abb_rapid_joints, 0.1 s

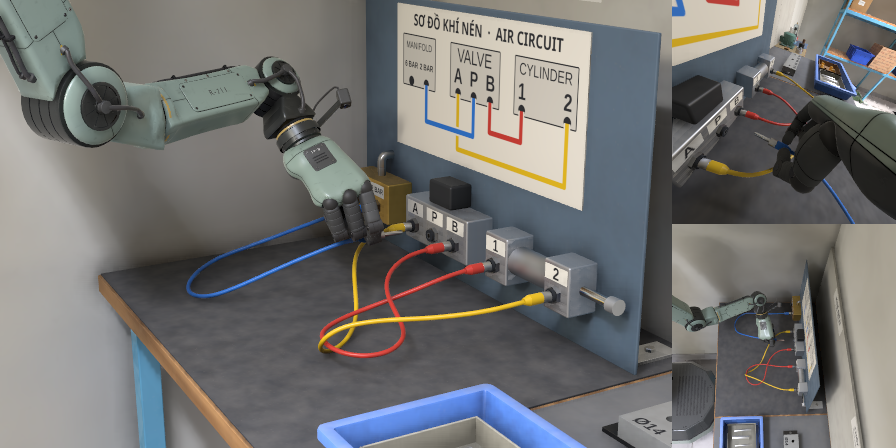R joints -23 19 73 -41 -94 122, 630 70 87, 32 -3 -95, -8 -100 0, 0, tips 22 43 128, 24 70 130, 8 54 76, -13 52 68. Torso joints 839. Base. Camera -61 -1203 556, 43 85 -29, 89 -46 -2
MoveAbsJ [-23.2,18.7,72.6,-41.0,-94.0,122.0], vmax, fine, tool0;
g_MoveTo 0.0;
Set_thumb [22.5,42.7,128.0];
Set_index [24.4,69.6,129.9];
Set_middle [8.0,53.9,75.7];
Set_ring [-13.3,52.1,67.6];
Set_torso [838.7];
Set_base [0.0,0.0,0.0];

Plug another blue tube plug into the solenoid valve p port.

MoveAbsJ [-22.0,20.8,67.7,-41.1,-88.7,120.4], vmax, fine, tool0;
Set_thumb [23.5,52.4,123.7];
Set_index [26.4,59.6,124.8];
Set_middle [8.0,53.6,76.2];
Set_ring [-13.3,52.2,67.6];
